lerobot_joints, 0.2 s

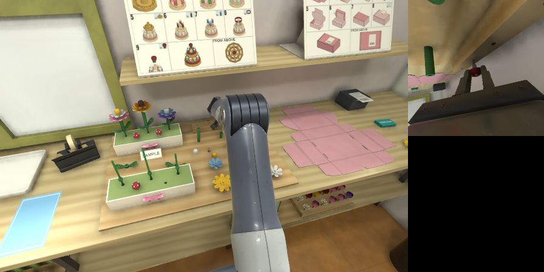R joints 8 56 58 -58 34 77, 760 -203 79, 56 -56 -62, 70 71 0, 25. Torso joints 360. Base. Head -14 41. Camera 23 133 634, 73 -18 -66, -24 -97 0
{"j1.pos": 7.8, "j2.pos": 56.1, "j3.pos": 58.2, "j4.pos": -57.6, "j5.pos": 34.2, "j6.pos": 77.3, "grip.pos": 23, "t1.pos": 360.3, "forward.pos": 0.0, "left.pos": 0.0, "turn_left.pos": 0.0, "pan.pos": -14.1, "tilt.pos": 41.2}

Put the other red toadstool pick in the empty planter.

{"j1.pos": 7.8, "j2.pos": 54.6, "j3.pos": 57.6, "j4.pos": -55.1, "j5.pos": 35.3, "j6.pos": 74.3, "grip.pos": 17, "t1.pos": 360.3, "forward.pos": -0.1, "left.pos": 0.2, "turn_left.pos": 0.0, "pan.pos": -14.1, "tilt.pos": 41.2}
